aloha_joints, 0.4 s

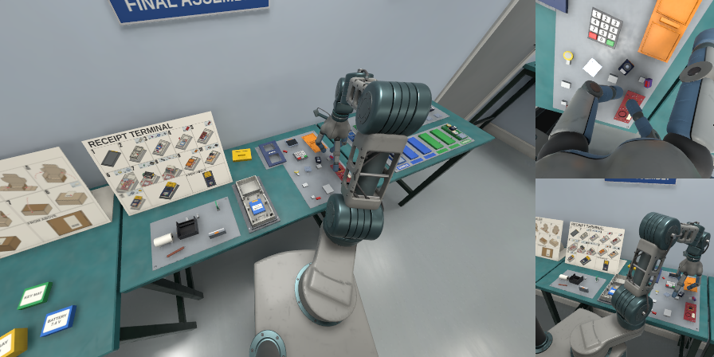R joints 26 -17 16 103 1 62 83, 575 -139 100, -1 -1 -100, -6 -100 1, 14, tips 0 -17 157, 123 0 139, 0 16 157, -123 0 139. Torso joints 516. Base. Camera 13 158 676, 59 -4 -81, -6 -100 0
[0.458, -0.291, 0.279, 1.792, 0.019, 1.085, 1.445, 0.09, 0.000, -0.017, 0.157, 0.123, 0.000, 0.139, 0.000, 0.016, 0.157, -0.123, 0.000, 0.139, 0.516, 0.000, 0.000, 0.000]

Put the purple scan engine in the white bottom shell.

[0.392, -0.119, 0.390, 1.633, 0.033, 1.124, 1.967, 0.05, 0.000, -0.014, 0.156, 0.121, 0.000, 0.141, 0.000, 0.012, 0.155, -0.119, 0.000, 0.142, 0.516, 0.000, 0.000, 0.000]
